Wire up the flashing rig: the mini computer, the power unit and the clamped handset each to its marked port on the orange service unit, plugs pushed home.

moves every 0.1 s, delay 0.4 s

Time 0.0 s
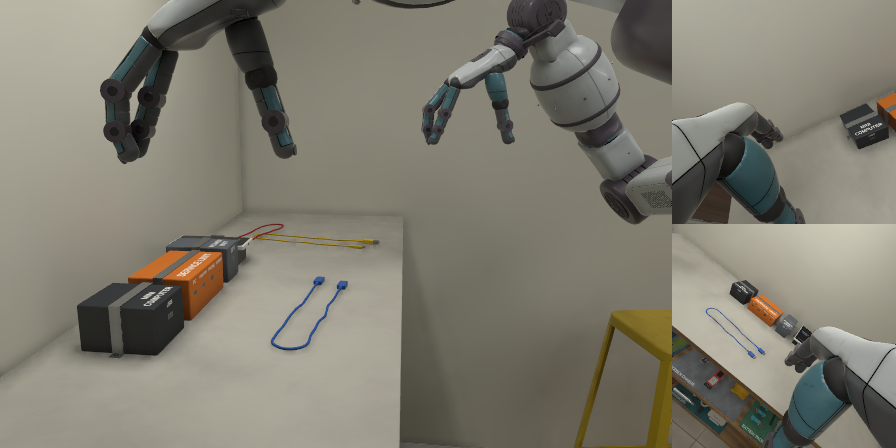C513 R566518513501600499400501495119t521486652i530630654m506630655e662548539 L472511382500600499600500504119t522514652i530370654m506370654e536492279

hold
B500499495
B499495482
B498491465
B497487450
B496484439
B496483435
B496484437
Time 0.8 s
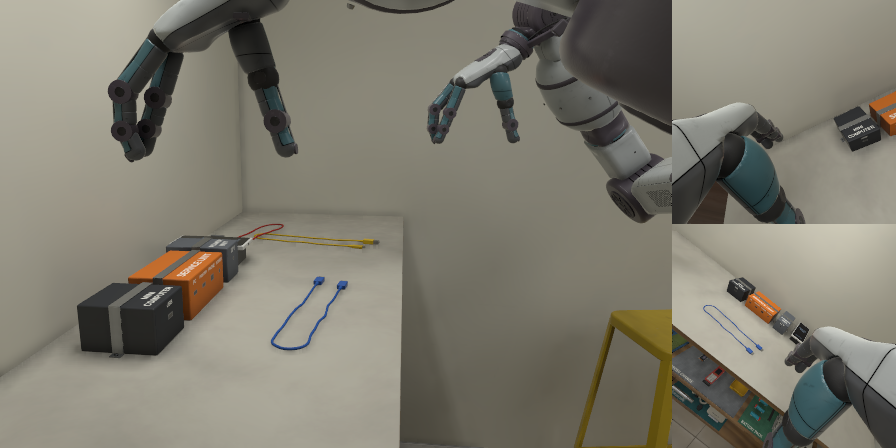C513 R573518519501600500400501500119t521486652i530630654m506630655e671547541 L472512394500600500600500499119t522514652i530370654m506370654e532492288

B496486444
B497489455
B498493471
B499497488
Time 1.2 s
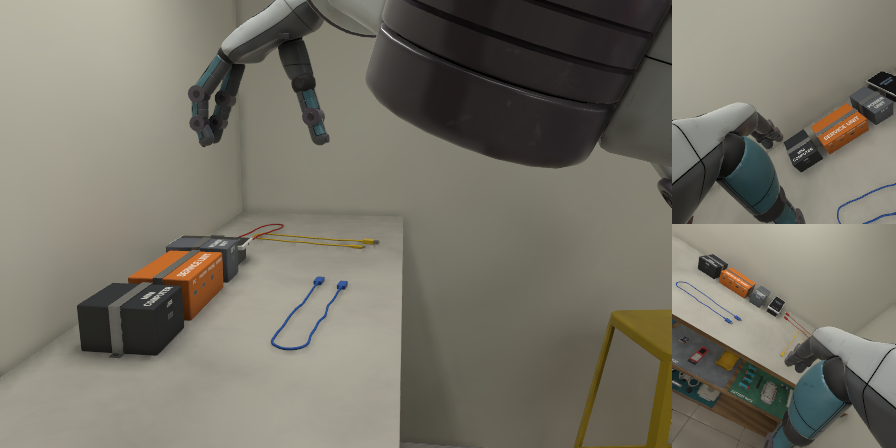C513 R605518543500600499402500519119t521486652i530630654m506630655e704548544 L482511439500600499598500480119t522514652i530370654m506370654e520492322

hold
hold
hold
hold
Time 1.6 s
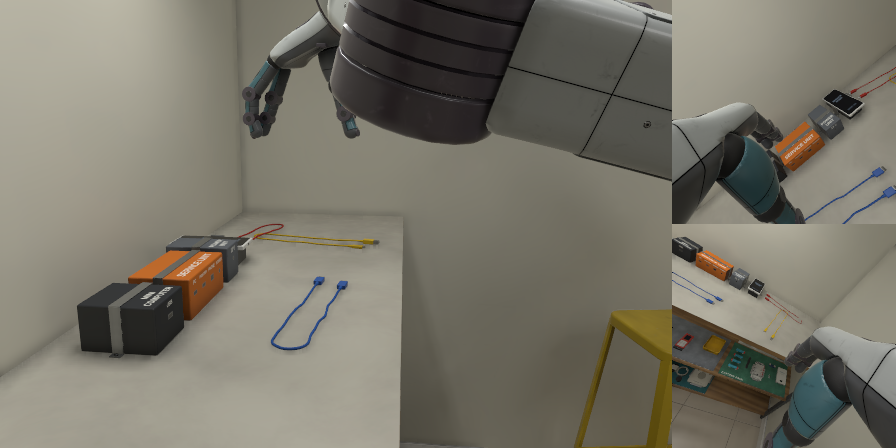C513 R623518552500600499404500529119t521486652i530630654m506630655e721548543 L491511460499600499596500471119t522514652i530370654m506370654e517492339

hold
Lm500501500
Li498500500m500518500
Li495500500m501556481
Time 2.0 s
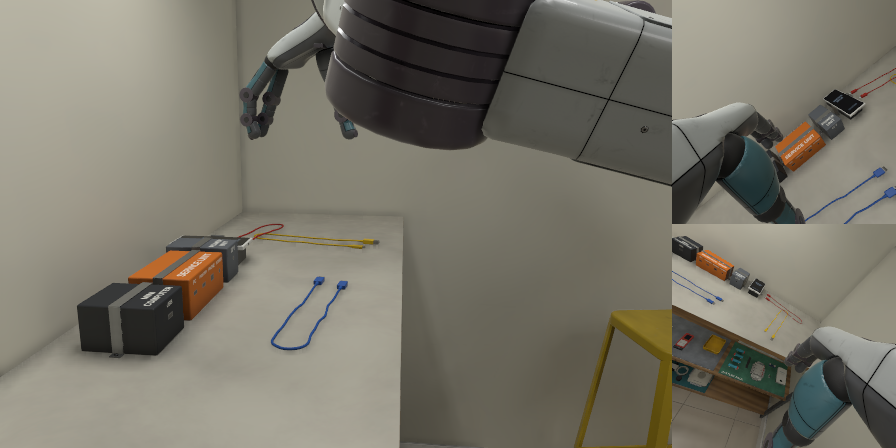C513 R622518550500600499404501528119t521486652i530630654m506630655e721548543 L490512458500600500596500471119t522514652i530370654m506370654e517492339

Li493500499m502566457
Li494500499m502551443
L500500500m502521458
hold
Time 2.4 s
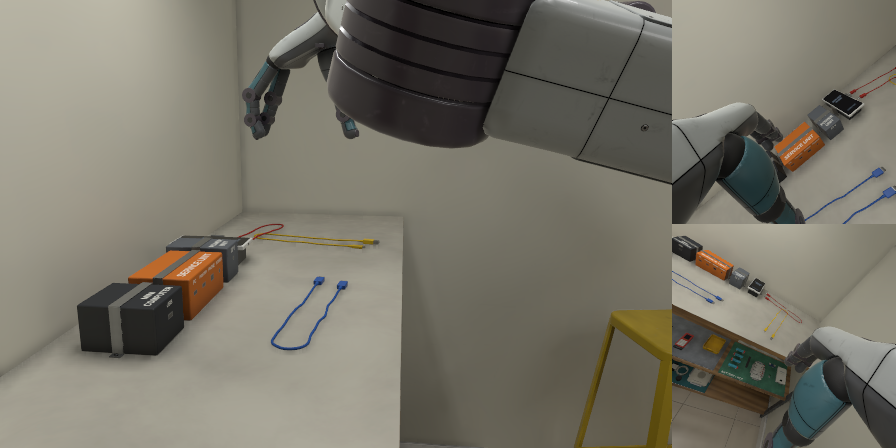C513 R622518551500600499404501529119t521486652i530630654m506630655e721548543 L490511458500600500596500471117t522514652i529370654m506382654e517492340

hold
hold
hold
hold
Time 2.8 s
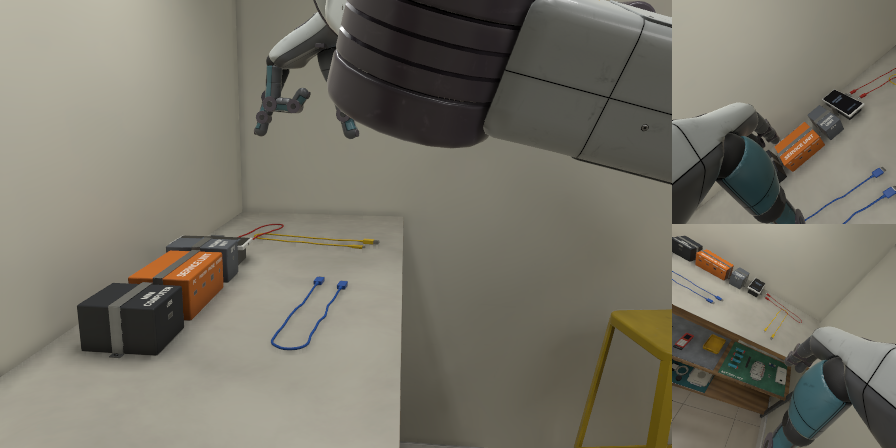C513 R622518551500600499404500529119t521486652i530630654m506630655e721548543 L490511459499600500596500471086t522514652i522371653m508445596e517492340

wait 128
L500506505501499499500t500498500i500509502
L500514510502497498500t500495501i500512502
L501523516502496498500t500492501i500514501
L501528521503496498500t500491501i500511500
L502534525503496497500t500490500i500511500e497518518
L502537527503496497500t499490500i499510498e498518519
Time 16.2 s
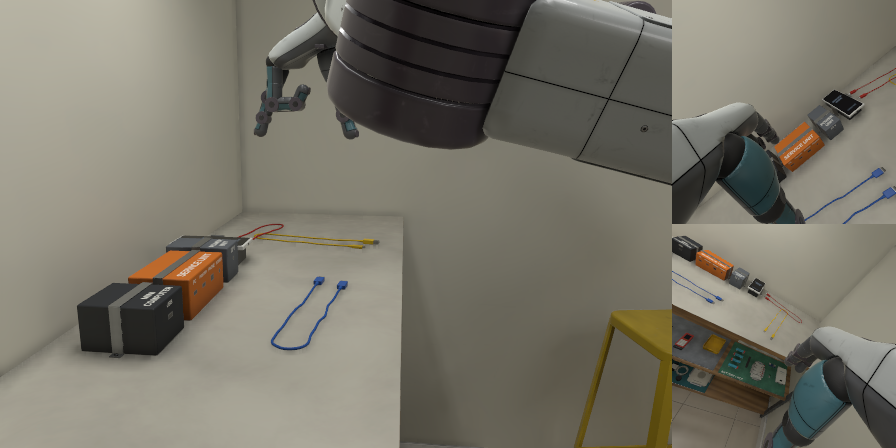C513 R622518551500600499404500529119t521486652i530630654m506630655e721548543 L490512459500600500596500471084t522513652i522373653m508445593e517493340

L502538527504496498500t500489500i500511493e498521519
L502540526504496498500t500489500i502510487e498524518
Re501499499 L501540525504496498500t501490497i503509484e499523517
L501540523503497498500t501489490i502509488e500524515
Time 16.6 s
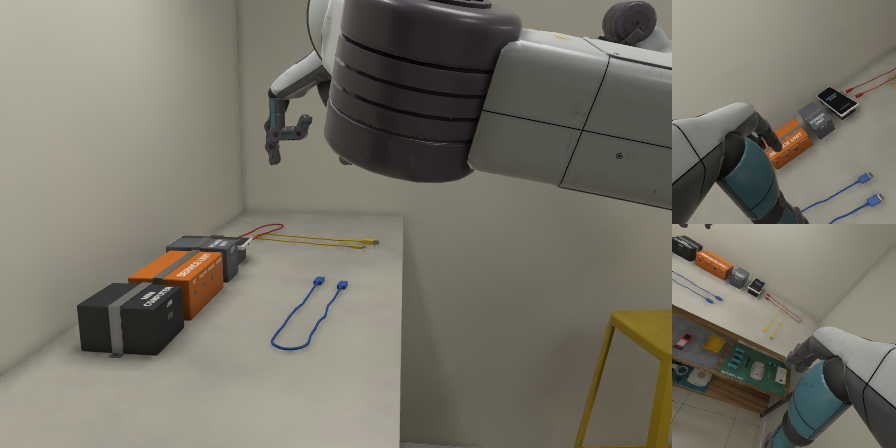C513 R622518551500600499404501529119t521486652i530630654m506630655e721548543 L491524468504600504597497477065t522502653i522390654m508445593e516499347

L502541520504497499500t502489483i502509494e500525512
L502547517503496498500t501491483i501510498e500527510
L501545514503497499500t501492489i501510500e501526508
L500546510502498499500t500491496i500505500e501526505
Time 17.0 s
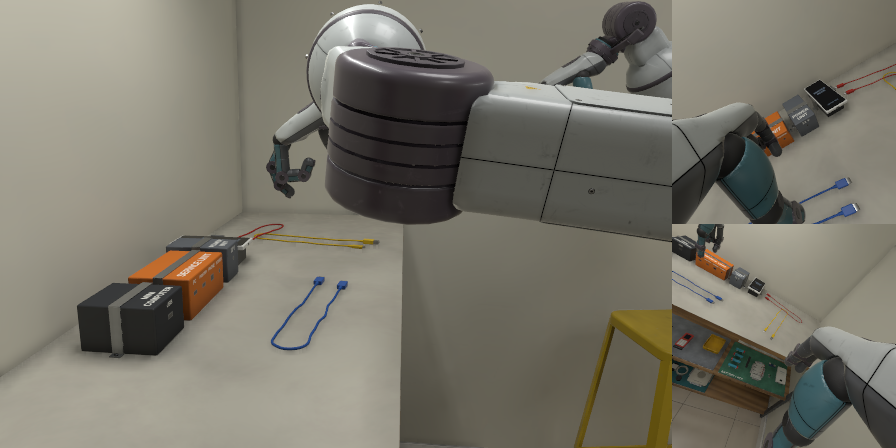C513 R622518551500600499404501529119t521486652i530630654m506630655e721548544 L492542480508599510598494483043t522489653i524405641m508445593e515509355

L501541506t500491499i500505500e501523502
L501537502501499500500t500493500i500504500e501522500
L501527501t500493500e501516498
L500519500t500499500i500501500e500509498
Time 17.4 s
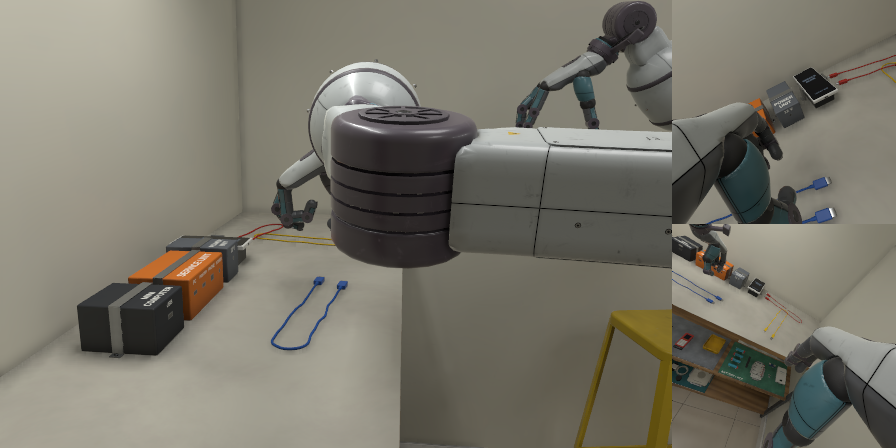C513 R622518551500600499404500529119t521486652i530630654m506630655e721548543 L492563488510598515599492488022t524474634i526418635m508445593e515523361

L500509500t501500499i501503499m500500498
Lt500502500i500501500m500500499
Lt500497500i500499500
Lt500496500i500499500m500500501
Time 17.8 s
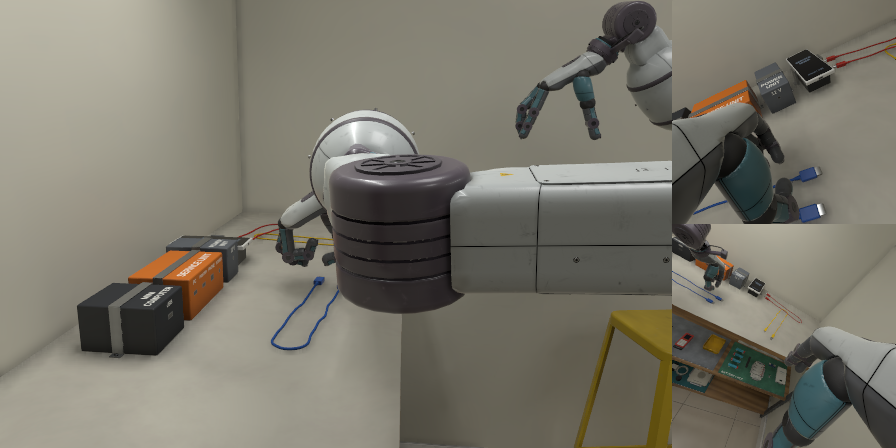C513 R622518551500600499404501529119t521486652i530630654m506630655e721548543 L493577490510598516599492489012t524466633i526422635m508445593e516529361

Lt500500499
Lt500499499i500503499m500500499
Lt500499500i499500500m500501500
L499500499t500500501i500501500
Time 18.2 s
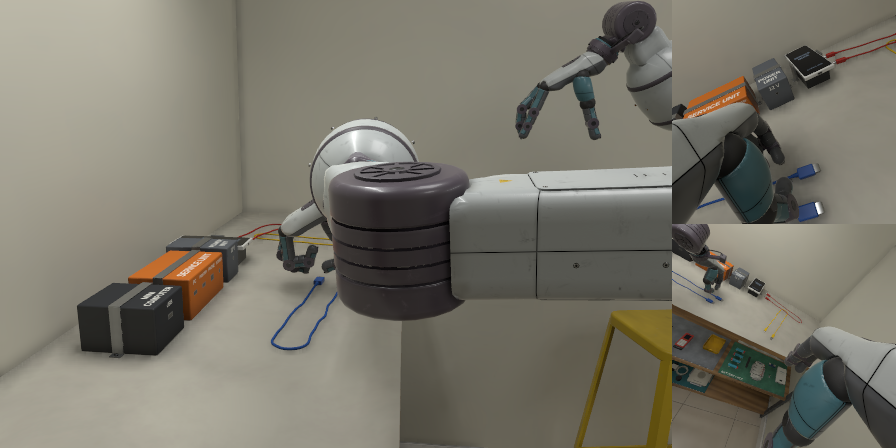C513 R622518551500600499404500529119t521486652i530630654m506630655e721548544 L493579490510598516599492489011t524465633i526423635m508445592e516530361

Lt500497499i500502499m500500499
Lt500498500i500499500m500499500
hold
Lm500500501
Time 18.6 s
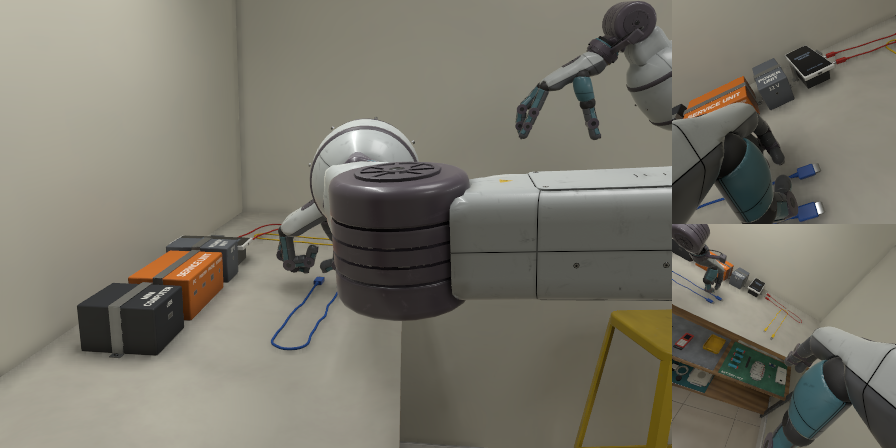C513 R622518551500600499404501529119t521486652i530630654m506630655e721548544 L493579489510598516599492489008t524463633i526424635m508446593e516530361

L501502501
L501506503
L501510504
L501513504501500500500
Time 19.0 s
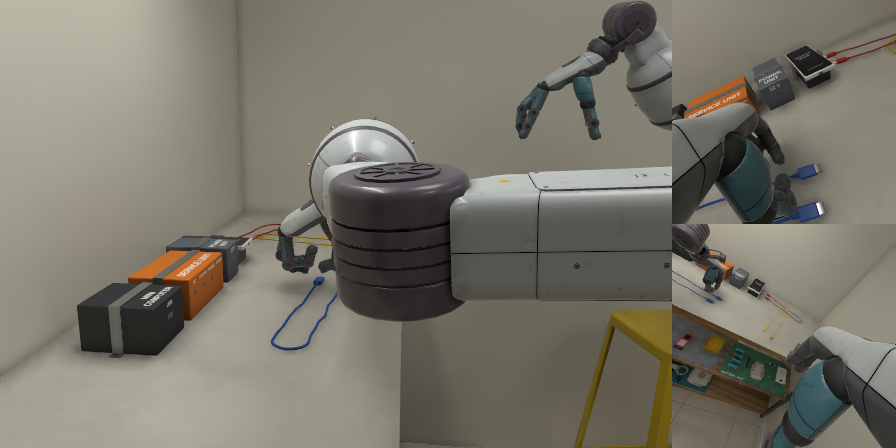C513 R622518551500600499404501529119t521486652i530630654m506630655e721548544 L492579489510598516599492489007t524461633i526423635m508445592e516530361

L501513503
L500511501
L500508501
L500505500
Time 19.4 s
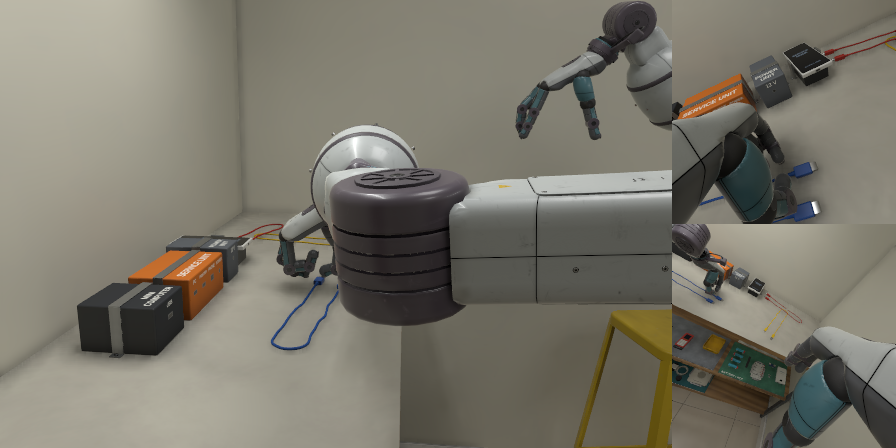C513 R622518551500600499404501529119t521486652i530630654m506630655e721548544 L493583491510598516599492489006t524461633i526423635m508446593e516532362

L500503500
hold
Li500499501
hold
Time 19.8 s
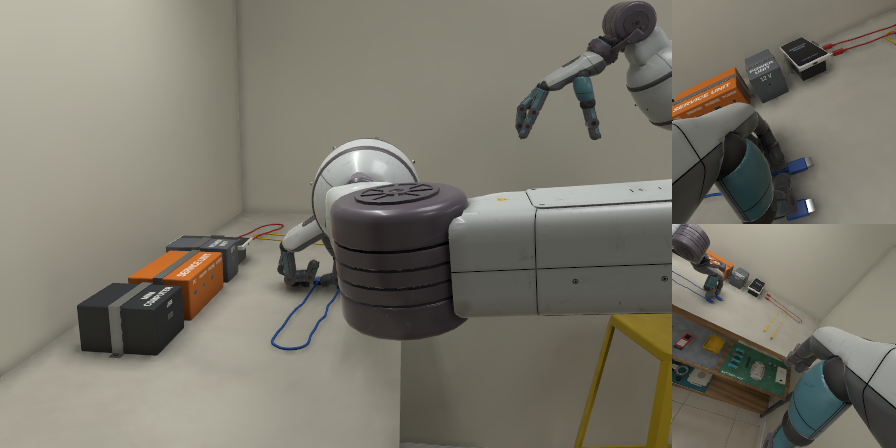C513 R622518551500600499404501529119t521486652i530630654m506630655e721548544 L493586491510598517599492489006t524461633i527423635m508446593e516535362

Li499499502
Lt500497500i500502501
Lt500495500i500504501
hold
Lt500497500i501504500
Lt500497500i501504500
Li500504500
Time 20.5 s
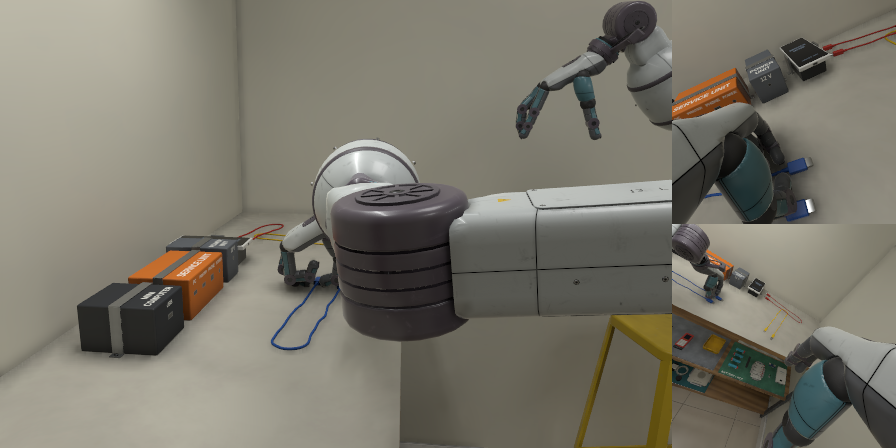C513 R622518551500600499404500529119t521486652i530630654m506630655e721548544 L493586491509598517599492489004t524459633i527424635m508446593e516535362

Lt500497500i500504501
Lt500496500i500504501
Li501504501
Lt500501500i500500501
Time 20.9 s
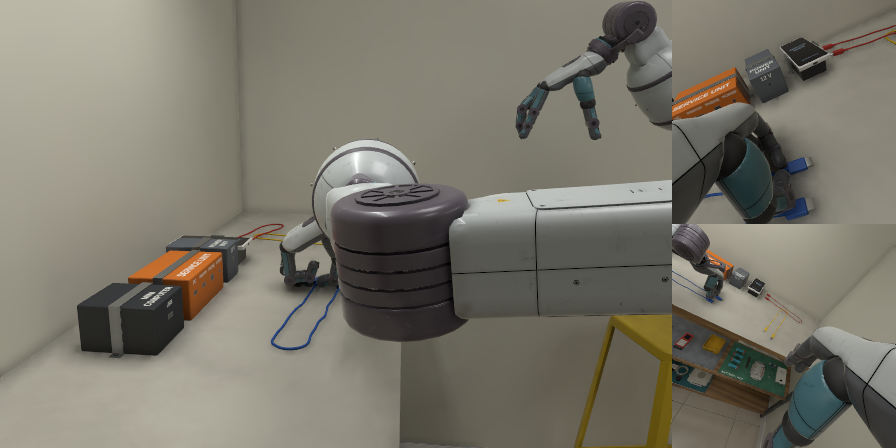C513 R622518551500600499404500529119t521486652i530630654m506630655e721548544 L493586491510598517599492489000t525455633i528429635m508446593e516535362

Lt500497498i500503498m500500499
Lt500496498i500504498m500500497
Lm500500496
Lm500500496
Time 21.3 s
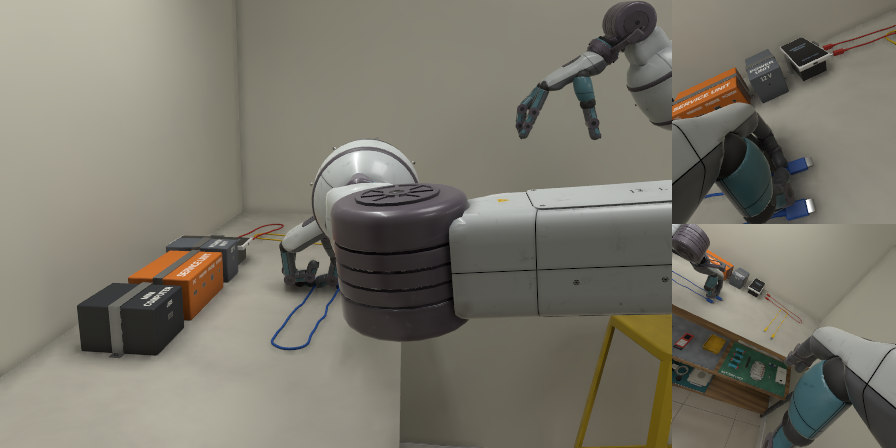C513 R622518551500600499404500528119t521486652i530630654m506630655e721548544 L493586491510598517599492489000t524453634i528433636m508446593e516535362

L500499500t501495498i501504498m500500496
L500494500500499499500i501505498m500500496
L499486497500494499500t501494497i501505497m500500496e499488502
L498479492500487500500t500496498i500504498m500500496e499484503
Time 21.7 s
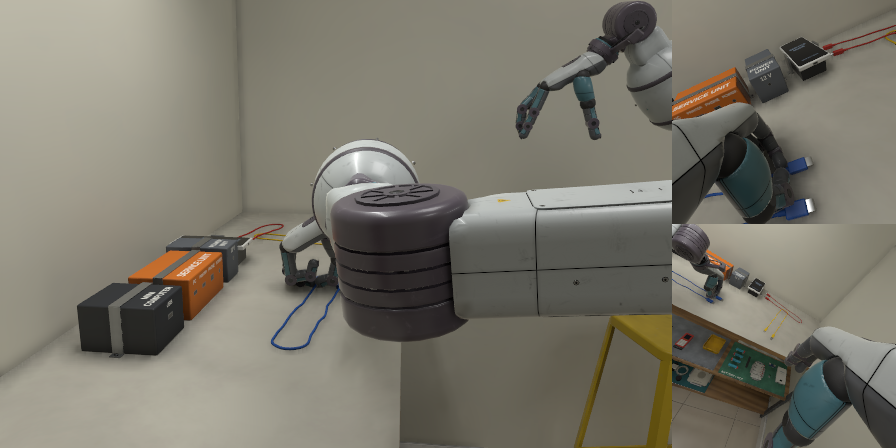C513 R622518551500600499404500529119t521486652i530630654m506630655e721548544 L493586491510598517599492489000t524453633i528434635m509446589e516535362

L497478485499480500500m500500496
L495483479499473500500t501495498i501504498m500500497
L493488473499469500500t501494497i501505497m500499497
L492492468499468500500t501493497i501506497e499486500
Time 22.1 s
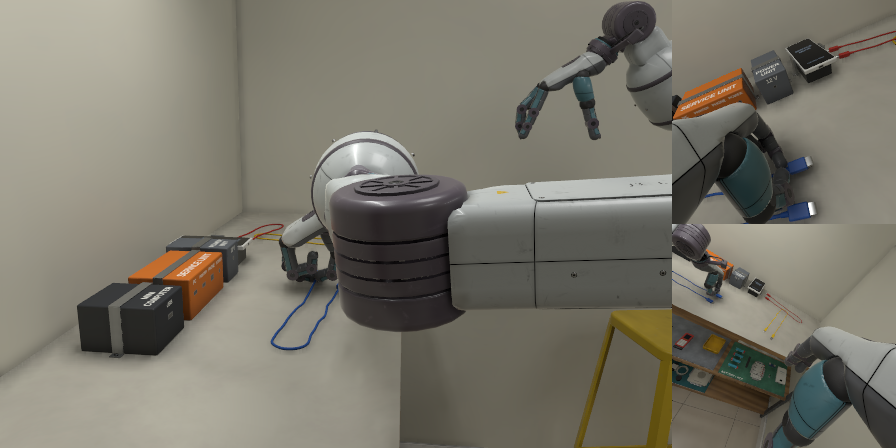C513 R622518551500600499404501529119t521486652i530630654m506630655e721548544 L492581490509598518600491498000t524453633i528434635m509445584e516531363

L491494464499468500500m500499498e498470497
L489494461498468500500t501492496i501507496e499461495
L488496458498468499500e499460493
L487497455499468499500e500459490
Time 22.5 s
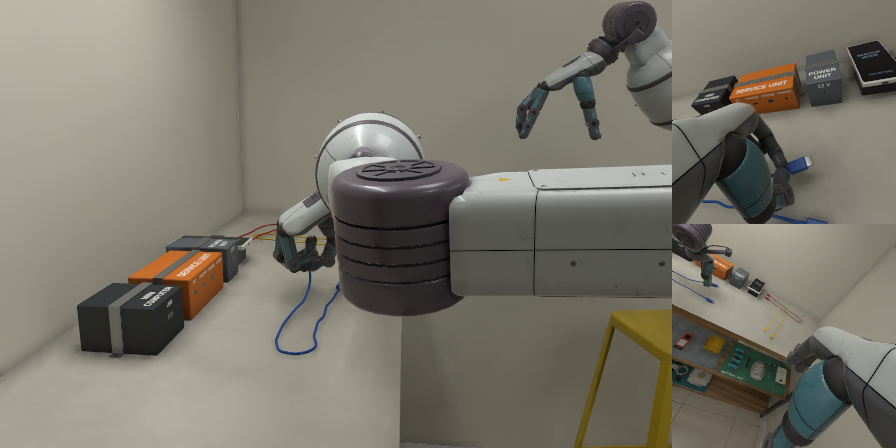C513 R622518551500600499404501529119t521486652i530630654m506630655e721548544 L489575479500598521591491541000t524453633i528434635m509445580e516528363

L486499452499468499500e501462488
Re499500500 L484497451499470499500e503460487
Re499501500 L484502451498472499500e504463487
L483500452499473499500e505464488
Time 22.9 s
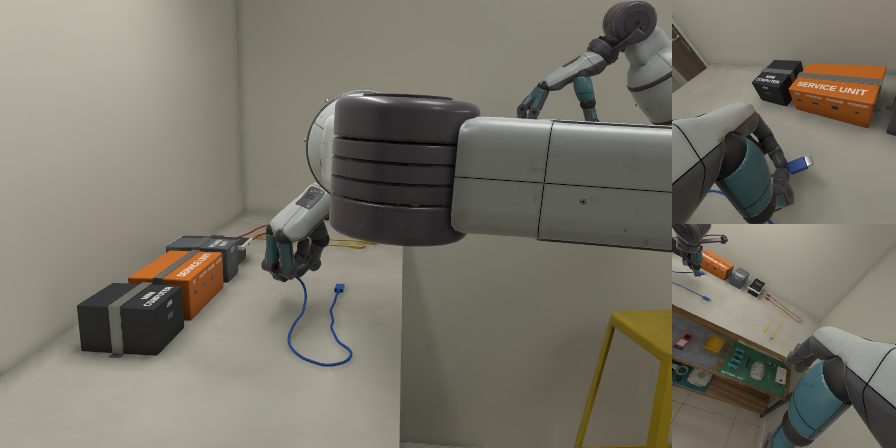C513 R622518551500600499404501529119t521486652i530630654m506630655e721548543 L485574463492598519566491574000t524452633i528434635m509444579e515515360

L483504457499476499500e506468492
L482506465499480499500e505477497
L485508477499486499500e502492499
L488508489499493499500
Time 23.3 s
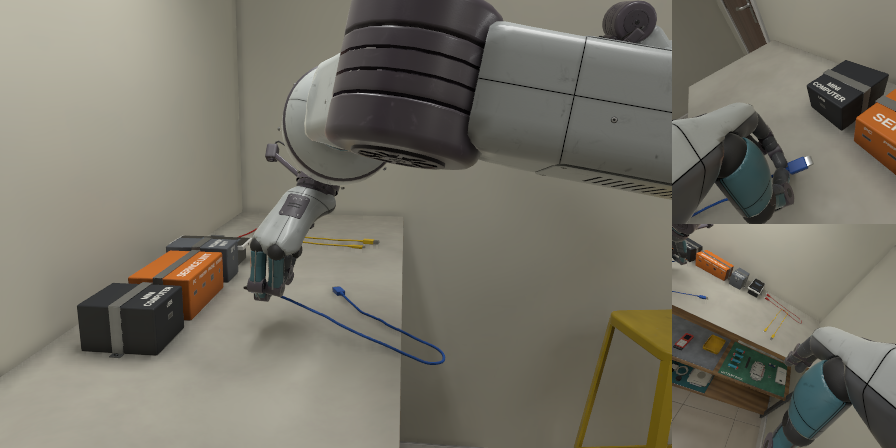C513 R622518551500600499404500528119t521486652i530630654m506630655e721548544 L478574442484598514528491595000t524452634i528434635m509444579e516499353

L492507496499497499500
L497504499t501494497i501505497
Lt501496498i501503498
L500499500500500501500m500500501
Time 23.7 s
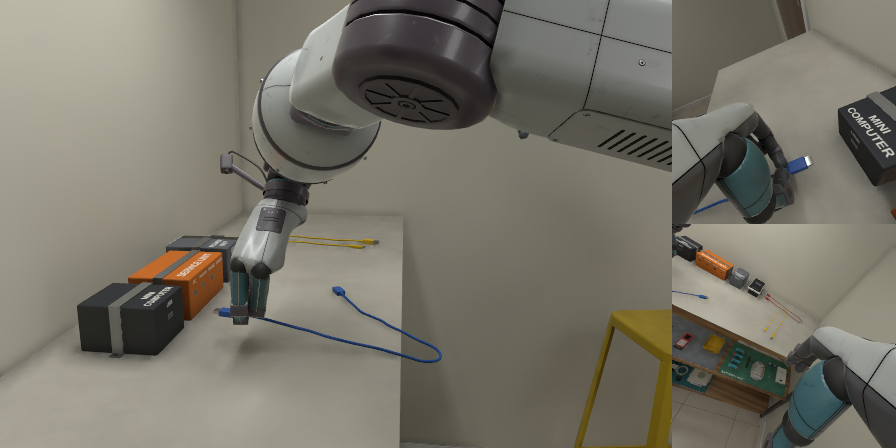C513 R622518551500600499404500529119t521486652i530630654m506630655e721548544 L471576429482598509503491600000t524452634i528434635m509444579e518490350

Lt500496498
L500500500
hold
L495500501501500498500
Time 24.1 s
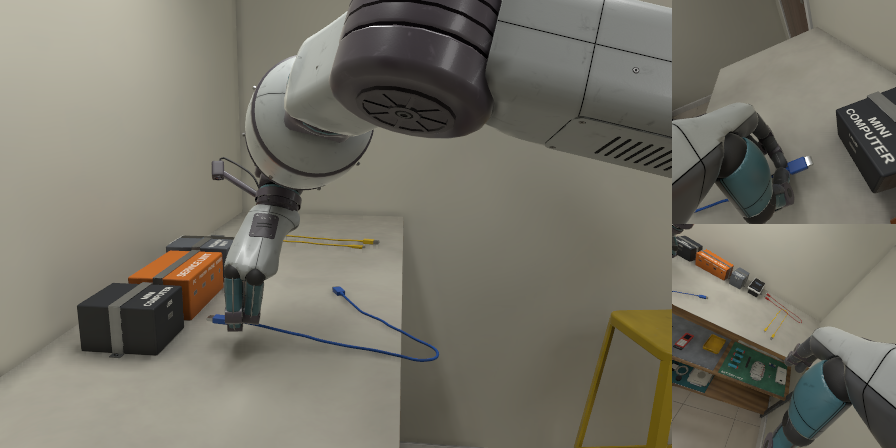C513 R622518551500600499404500528119t521486652i530630654m506630655e721548544 L469578428482598508501492600000t524453634i528434635m509444579e518491351

L486498502503500495500
L479498503503500493500
L476499503503501493500i500504498m500501501
L480499503502501496500t501495498
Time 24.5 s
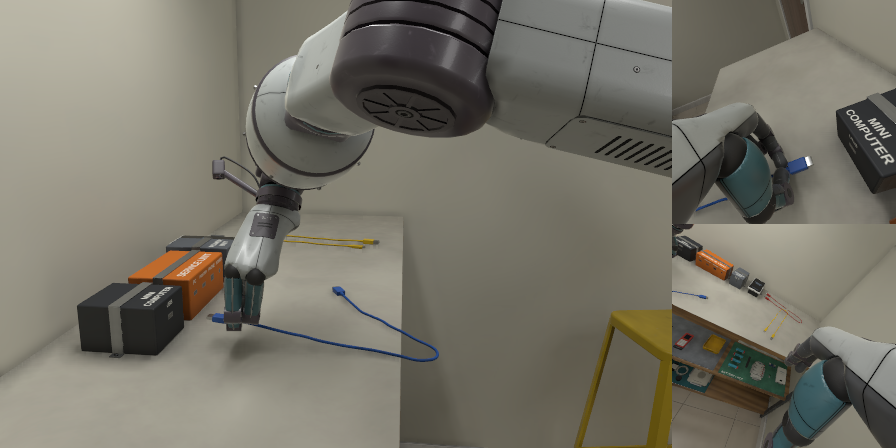C513 R622518551500600499404500528119t521486652i530630654m506630655e721548544 L469578429483598509501491600000t524453633i528434635m509444580e517492351

L486499502501500499500t501494497i501505497m500500499e501501506
L492499501501500500500i501506497
Lt501496498i501504498
hold
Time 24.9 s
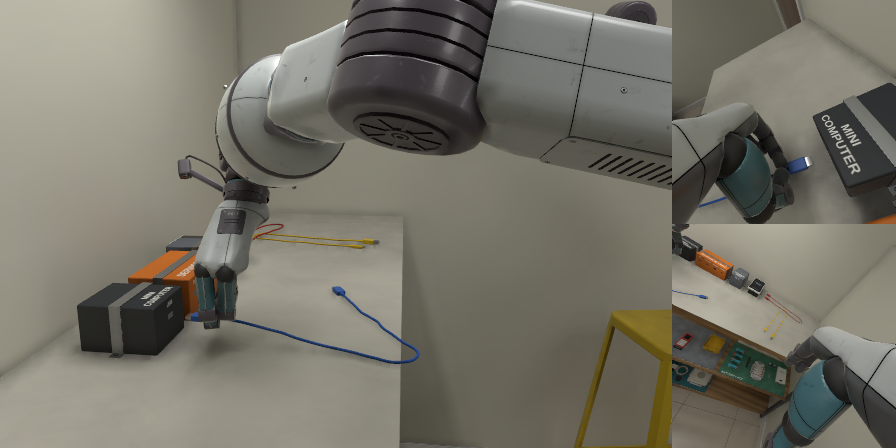C513 R622518551500600499404501529119t521486652i530630654m506630655e721548544 L461577430493599513500487599000t524452633i528434635m509445580e517495353

Lm500500501
hold
hold
L498500500
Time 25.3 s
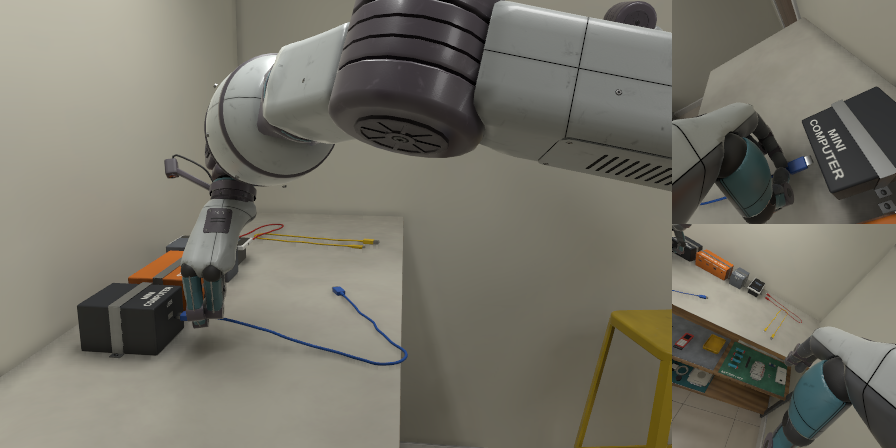C513 R622518551500600499404500529119t521486652i530630654m506630655e721548543 L458577430493599514501486599000t524452633i528434635m509444579e517496355

L496501500
L496501501
L497500501
L498500500
hold
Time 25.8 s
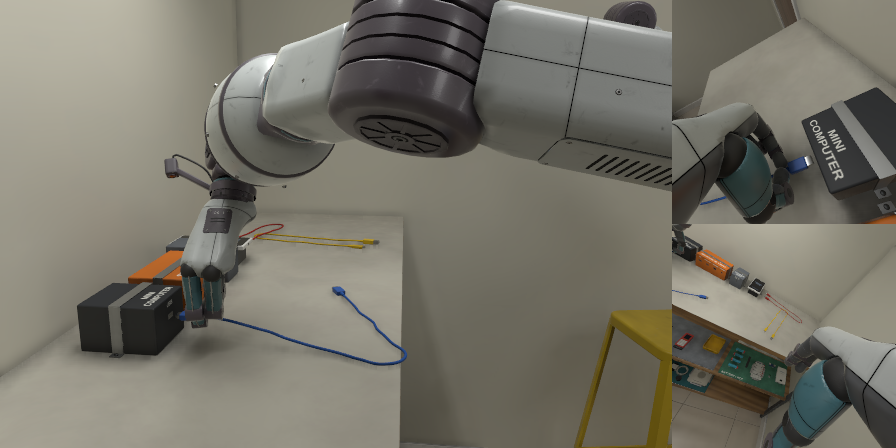C513 R622518551500600499404500529119t521486652i530630654m506630655e721548543 L457577430493599514501486599000t524452633i528434635m509444580e517496355

L499500500500500499500
L498499501
L498500501499500499500
L498500500499500499500m500500501
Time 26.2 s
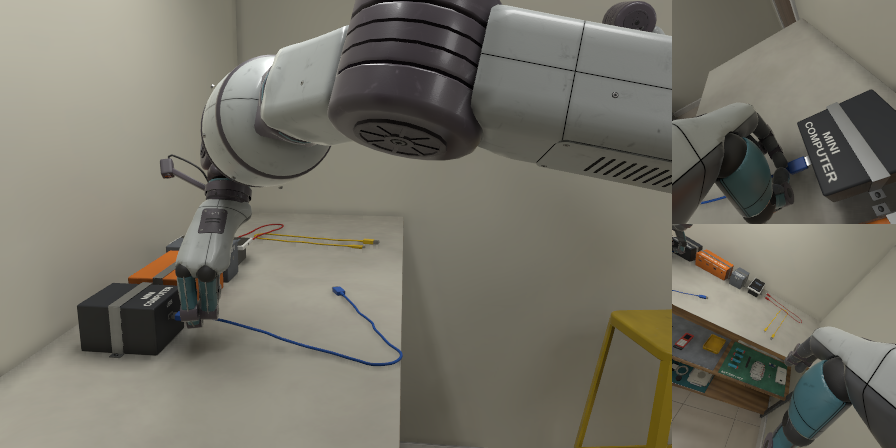C513 R622518551500600499404501529119t521486652i530630654m506630655e721548543 L456577431493599514500486599000t524452633i528434635m509444580e517496356

L496499500499500499500t501495498i501505498m501500500
L494499500499500498500t501494497m500500499
L493499499500500499500i501506497
L492500499t502493496i501507496
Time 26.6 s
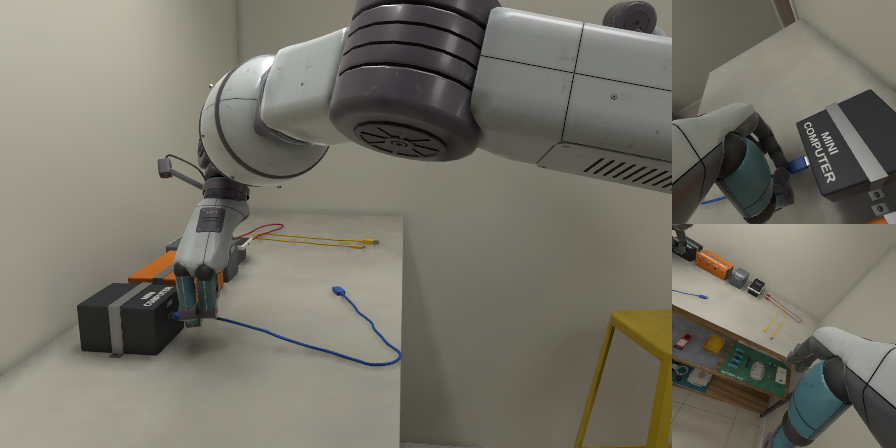C513 R622518551500600499404500529119t521486652i530630654m506630655e721548543 L456577431495599513500487599000t524452633i528434635m509444580e517497357

L491500500t502492496i501508496
L491501500
L492502500
hold
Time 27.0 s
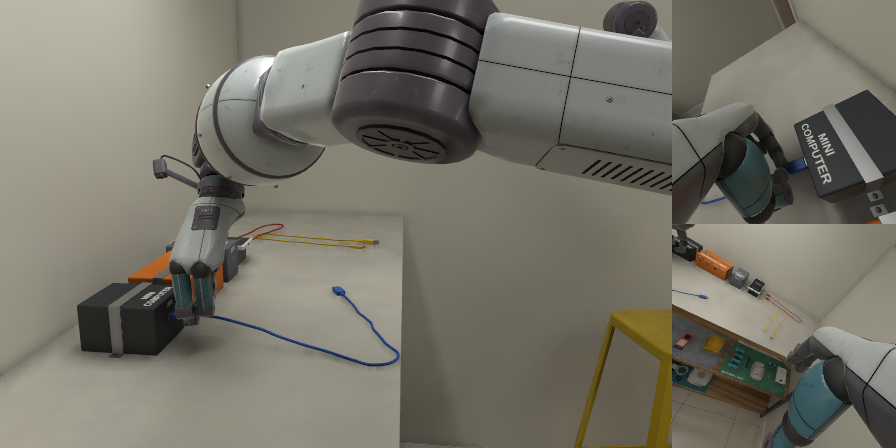C513 R622518551500600499404500529119t521486652i530630654m506630655e721548543 L455576431497599512500488599000t523452633i528434636m509444579e517498359

L498500500
L500501500
L500501500
hold
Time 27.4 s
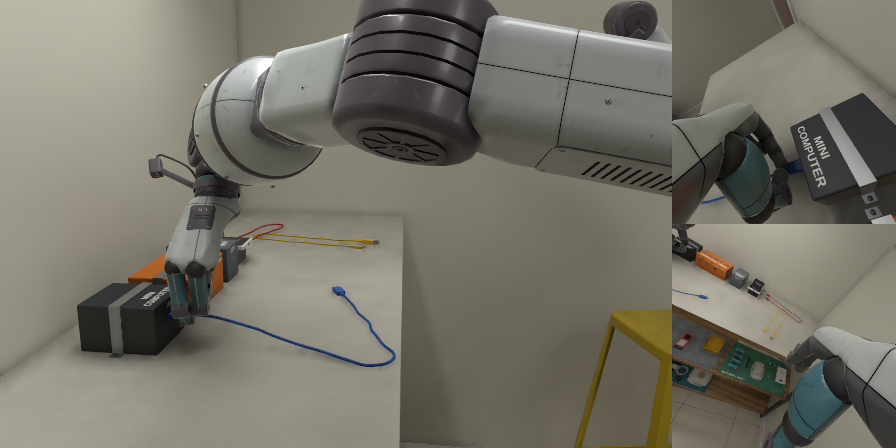C513 R622518551500600499404500529119t521486652i530630654m506630655e721548543 L453576431496599512500488599000t522452633i528433636m509444579e517498359

hold
L500500500
Lt502496497i501503497m500500503
L501500500t501503499i499495499m500501508
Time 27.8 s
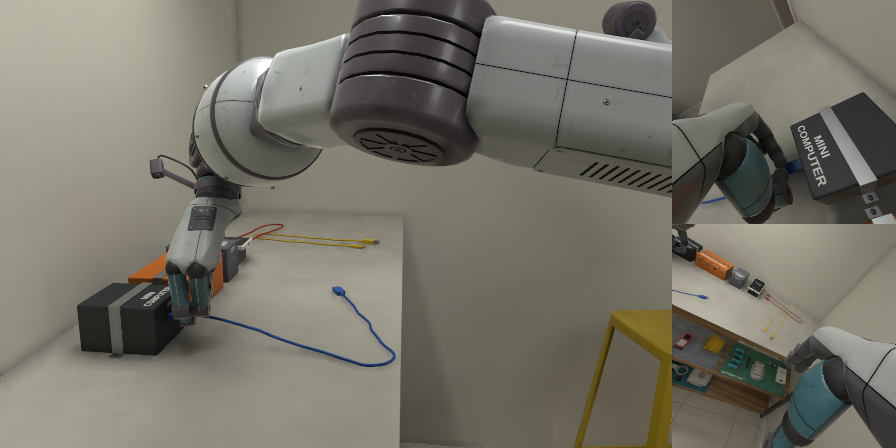C513 R622518551500600499404501528119t521486652i530630654m506630655e721548543 L453577431496599512500488599000t523452634i528434636m509444579e517498359

Lt501509501i499490500m500500510
L502498499t501510501i499489500m500499506
L505496500t500506500m500499504
L509489502499503500500i499497500m500501504
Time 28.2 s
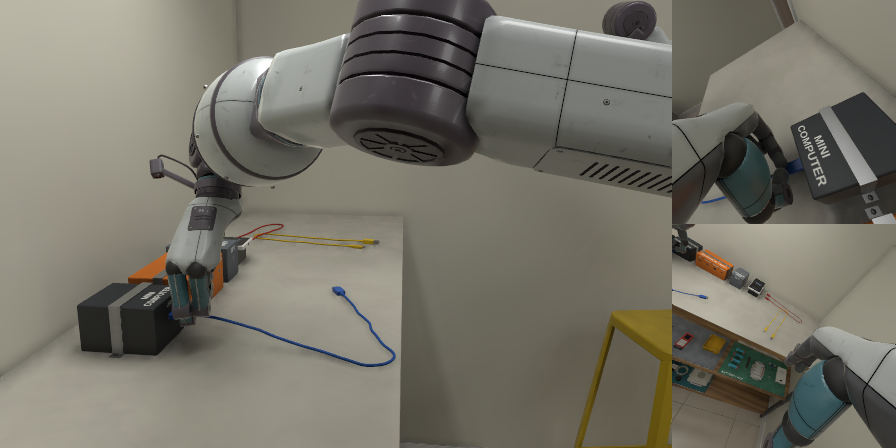C513 R622518551500600499404501528119t521486652i530630654m506630655e721548543 L454577431496599512500488599000t523452633i528433635m509445581e517498359

L514483506499508501500m500501504e503482497
L524483517499514502500
L533486527498519502500
L538491534498522503500
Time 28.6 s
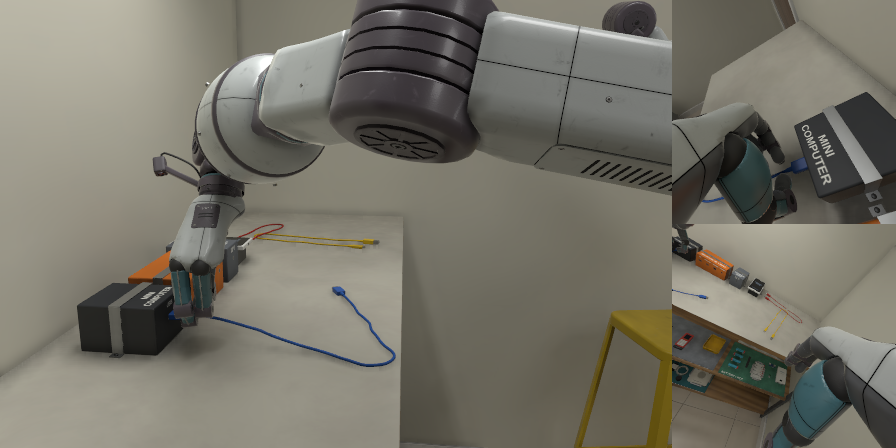C513 R622518551500600499404501528119t521486652i530630654m506630655e721548543 L455575431496599512501488599007t524461633i527422635m509444590e517497358

L540496536498522503500e507483511
L540498536499522503500
L540499537499522503500
L540501536500521504500e506491516
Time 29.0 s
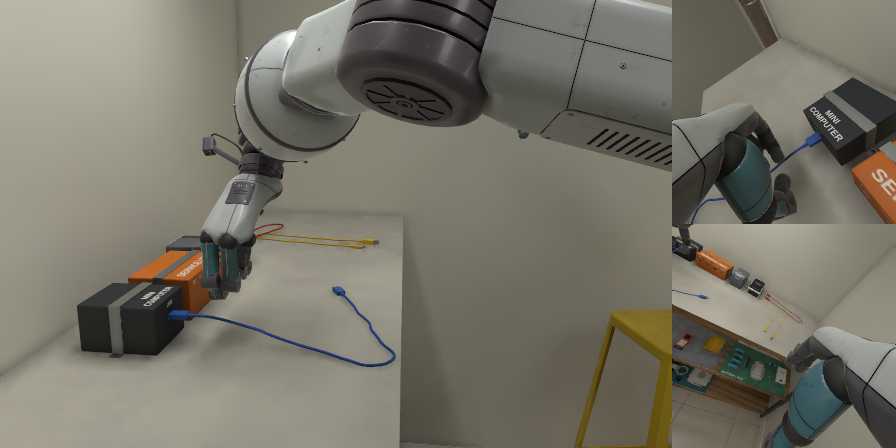C513 R622518551500600499404500529119t521486652i530630654m506630655e721548544 L467568439496599511524491597007t524461633i526422635m509445593e519490358

L540502537500521504500e507491518
L539504537500522504500e507492516
L538508536501523503500e506495516
L533513530501521503500
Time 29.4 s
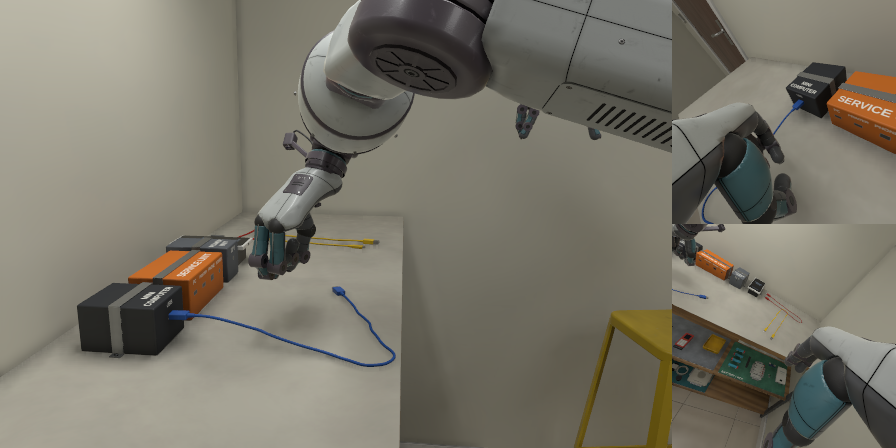C513 R622518551500600499404501529119t521486652i530630654m506630655e721548544 L484568455494599510555495583007t524461633i526422635m509445593e522484363

L526518523501519503500
L514520513501512502500
L505518505502506500500
L501511501
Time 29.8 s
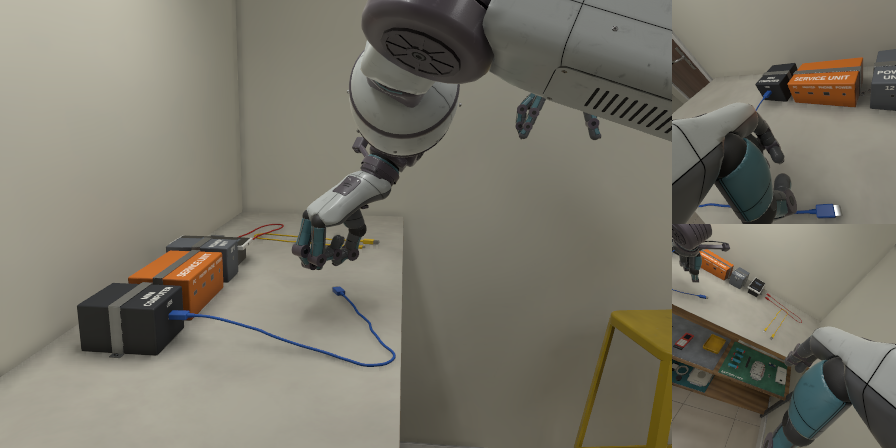C513 R622518551500600499404501529119t521486652i530630654m506630655e721548544 L501571471492599512580499560007t524461633i526422635m509445593e525481371

L499504500501500500500
hold
hold
L499504501
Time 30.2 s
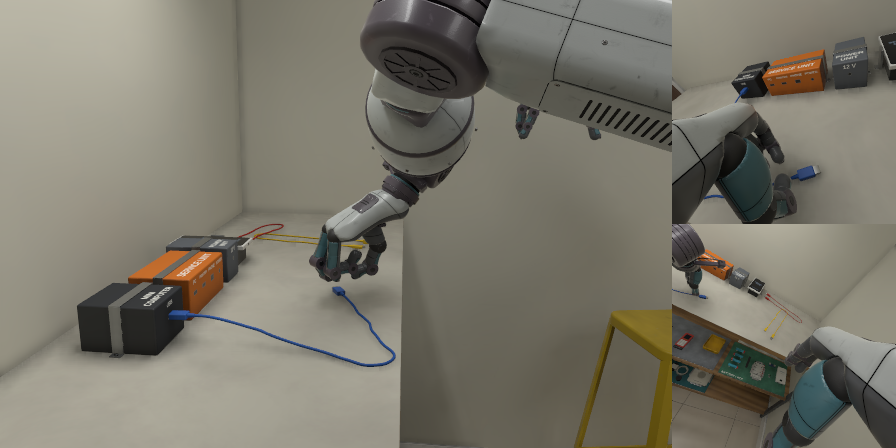C513 R622518551500600499404501528119t521486652i530630654m506630655e721548544 L507579476492599515589500547007t524461633i526422635m509445593e525484374

L498509502
L498512502e500506506
L499514502e500506506
L500512501e500505505
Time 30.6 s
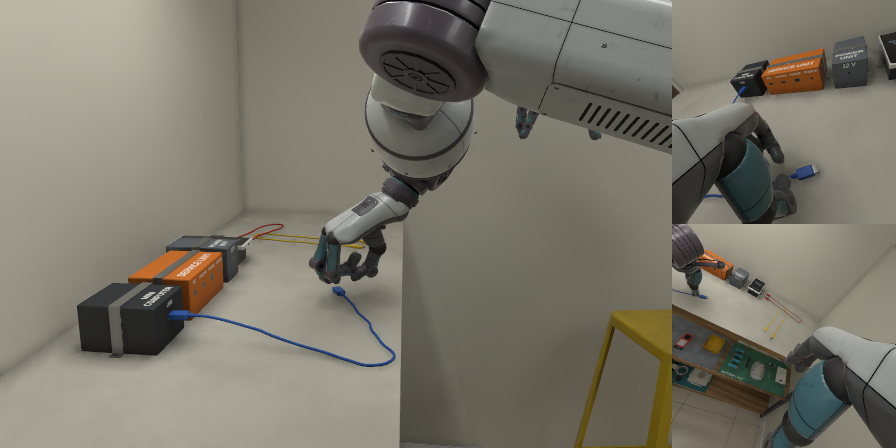C513 R622518551500600499404500529119t521486652i530630654m506630655e721548544 L507579477491598515588501547007t524461633i526422635m509445593e524485374

L500509500
L500506500
L500504500
hold
